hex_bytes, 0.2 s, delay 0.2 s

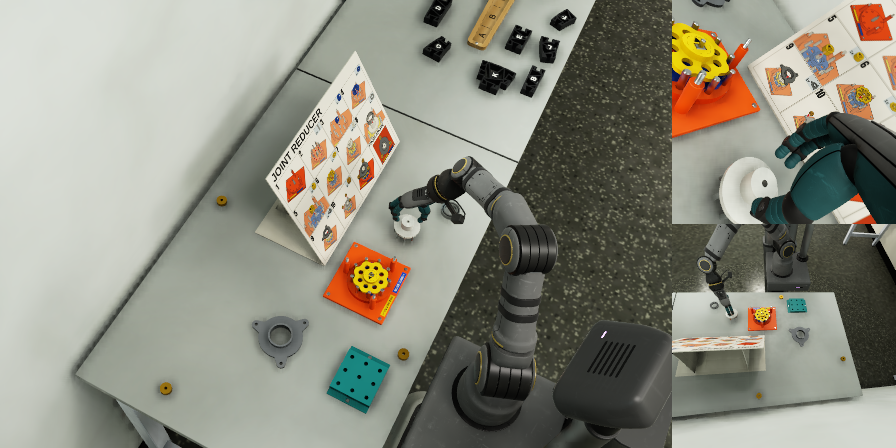R 241 1524 914, 0 100 0, -99 0 13, 42, tips 13 13 104, 18 67 105, 3 67 105. Base. Camera 1598, 4 86 51, 100 -4 0

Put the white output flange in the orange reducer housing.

7FF7FE8258008008007C2800800800800800800800800800800800800
